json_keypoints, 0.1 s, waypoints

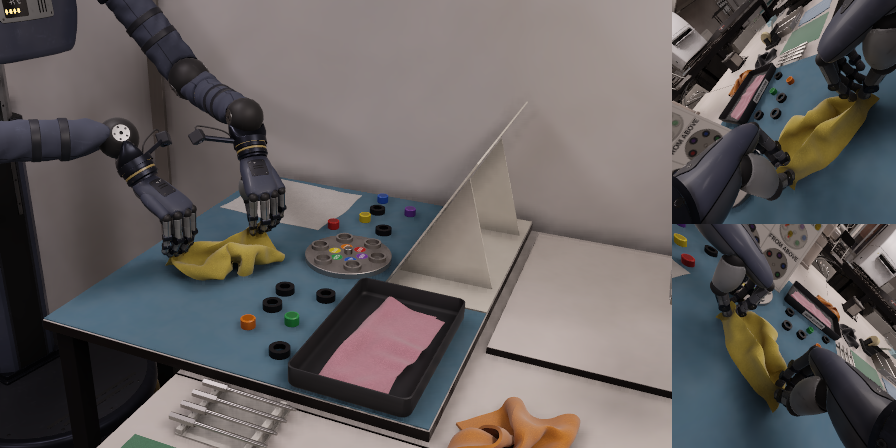R 562 -57 53, 1 0 -100, 99 12 1, 0, tips 16 42 124, 21 56 125, 3 51 125, -13 48 121, -27 51 109. L 622 92 50, 0 0 -100, -83 55 0, 0, tips 15 -35 123, 20 -49 125, 4 -48 124, -13 -47 122, -28 -49 109. Base. Camera 1492 -939 670, -50 76 -41, 83 56 2
{"right": {"points": [561.5, -56.6, 172.5, 552.2, -57.9, 52.5, 572.1, -55.5, 52.6], "thumb": [15.8, 42.2, 123.8], "index": [20.9, 56.0, 125.0], "middle": [3.4, 50.9, 125.5], "ring": [-12.5, 48.2, 121.1], "little": [-27.4, 50.7, 109.4]}, "left": {"points": [621.6, 92.0, 169.9, 613.2, 97.0, 49.9, 629.9, 86.0, 50.0], "thumb": [14.8, -35.3, 123.3], "index": [20.4, -48.9, 125.0], "middle": [4.5, -48.5, 124.0], "ring": [-12.6, -47.0, 122.0], "little": [-27.9, -49.3, 109.4]}, "base": [0.0, 0.0, 0.000]}

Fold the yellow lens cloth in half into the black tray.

{"right": {"points": [567.4, -58.9, 184.5, 558.7, -60.7, 64.4, 578.6, -58.4, 64.6], "thumb": [16.6, 51.7, 120.2], "index": [20.3, 51.9, 123.3], "middle": [3.9, 47.6, 123.9], "ring": [-12.5, 48.1, 121.1], "little": [-27.4, 49.9, 109.3]}, "left": {"points": [625.7, 92.1, 183.6, 617.3, 97.1, 63.6, 634.0, 86.0, 63.6], "thumb": [16.3, -44.4, 120.4], "index": [20.0, -43.7, 123.0], "middle": [4.6, -47.1, 123.3], "ring": [-12.5, -47.7, 121.9], "little": [-27.8, -49.2, 109.4]}, "base": [-0.9, 0.0, 0.000]}
